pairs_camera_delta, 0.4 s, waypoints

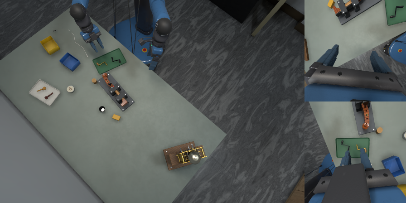R -311 -312 1114, 23 56 79, -79 58 -19, 31. L -8 -223 1051, -28 53 80, -10 -85 52, 94. Base. Camera 1165, 3 -28 -96

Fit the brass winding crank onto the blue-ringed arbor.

R: position x=-3 y=+26 z=+93 rotation rx=+0.0 ry=-0.1 rz=+0.0 | L: position x=-2 y=+27 z=+92
